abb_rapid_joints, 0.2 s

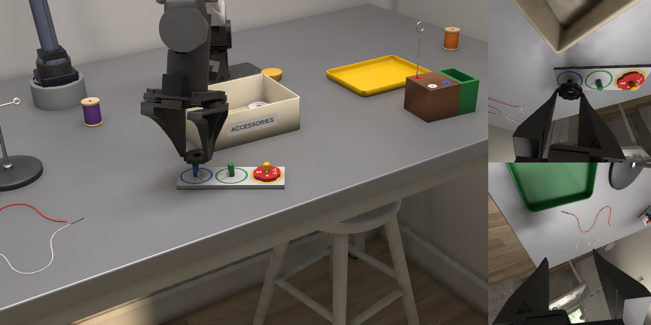R joints -24 -3 112 58 58 -26, 339 -344 115, 40 40 -83, -19 92 35, 75. L joints 30 26 89 47 84 -18, 423 88 48, 22 -24 -94, 75 66 1, 39. Camera 1210 -256 486, -78 42 -47, 49 87 -4
T_ROB_R: MoveAbsJ [-23.8,-3.2,111.8,57.5,58.2,-26.5], vmax, fine, tool0;
T_ROB_R: g_MoveTo 75.0;
T_ROB_L: MoveAbsJ [29.7,26.0,88.9,46.8,84.1,-18.4], vmax, fine, tool0;
T_ROB_L: g_MoveTo 38.7;

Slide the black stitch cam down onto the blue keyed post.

T_ROB_L: MoveAbsJ [30.2,26.0,89.0,46.0,84.4,-17.9], vmax, fine, tool0;
T_ROB_L: g_MoveTo 28.7;
